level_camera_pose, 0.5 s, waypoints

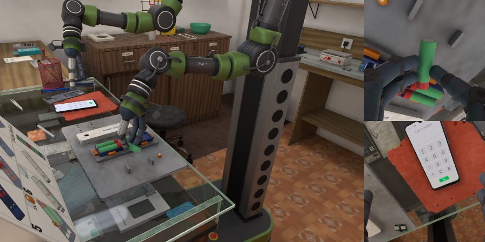R -382 354 964, -2 100 -2, -17 2 99, 126, tips 0 -75 146, 12 74 147, -12 74 147. L -131 424 645, -15 99 -7, -44 -13 -89, 12, tips 0 14 145, 12 -14 146, -12 -15 147. Base. Camera 488, 2 47 88, 100 -5 0
R405588491498600498483502599126t500500500i500500500m500500500 L467606411485599493456487411012t500500500i500500500m500500500 B500500500

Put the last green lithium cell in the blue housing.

R404589491 L466604422483598503547511412000t500486494i500510496m500511495 B500501500
